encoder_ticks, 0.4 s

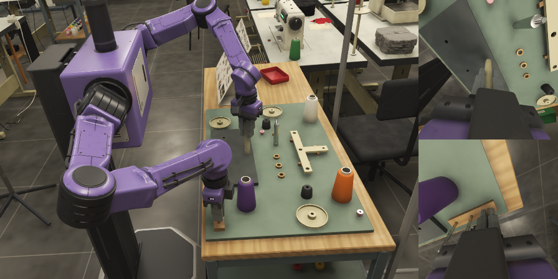R joints 139 87 19 136 50 87 -138, 333 -309 859, 0 0 -100, -28 -96 0, 7. L joints 108 15 63 98 83 79 -75, 451 3 916, 0 0 -100, 78 -62 0, 17. Torso joints 757. Base. Camera 343 -995 1589, -2 82 -57, 100 -3 -8
3630,3036,2259,3599,2615,3032,472,7,3278,2221,2768,3164,2996,2947,1189,17,757,0,0,2048

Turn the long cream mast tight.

3630,3035,2259,3598,2617,3031,473,0,3289,2211,2755,3159,3014,2935,532,0,757,0,0,2048
